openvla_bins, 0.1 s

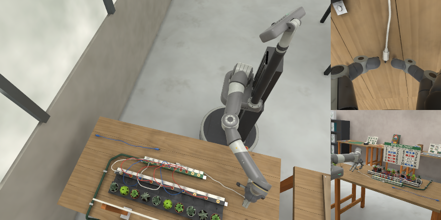R 524 557 1367, 6 55 83, 54 -72 44, 20, tips 0 -23 158, 30 125 157, 0 20 160, -30 124 157. Base. Camera 1547, -9 -50 -86

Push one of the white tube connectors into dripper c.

129 131 133 128 128 128 34 128 128 128 128 128 128 128 128 128 128 128 128 128 128 128
